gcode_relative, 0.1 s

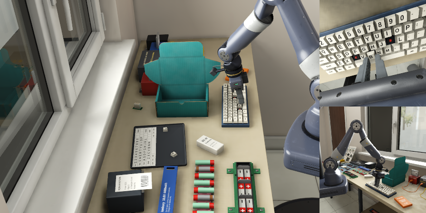R 415 -118 44, -19 -9 -98, 39 -92 0, 14. Base. Camera -133 1373 1057, 45 -71 -54, -87 -48 -9

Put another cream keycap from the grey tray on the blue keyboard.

G91 G1 X0.0 Y-0.4 Z-0.6 A0.0 B0.0 C0.0 S12.0
